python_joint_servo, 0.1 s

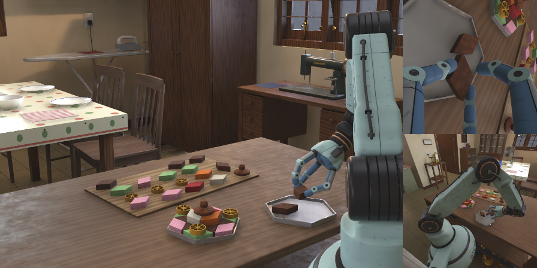R joints 157 52 101 43 77 -91, -358 -301 62, 63 -40 -66, -19 -91 38, 37, tips 0 -29 147, 17 10 144, -26 16 147. Torso joints 154. Base. Camera 846 243 551, -78 -57 -25, -59 81 -1
arm.servo_j([2.739, 0.901, 1.756, 0.749, 1.350, -1.589])
arm.gripper.move(0.037)
arm.move_thumb(0.000, -0.029, 0.147)
arm.move_index(0.017, 0.010, 0.144)
arm.move_middle(-0.026, 0.016, 0.147)
torso.move(0.154)
base.move(0.000, 0.000, 0.000)

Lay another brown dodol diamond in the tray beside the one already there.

arm.servo_j([2.745, 0.914, 1.746, 0.729, 1.357, -1.589])
arm.gripper.move(0.022)
arm.move_thumb(0.000, -0.022, 0.145)
arm.move_index(0.017, 0.009, 0.144)
arm.move_middle(-0.020, 0.006, 0.144)
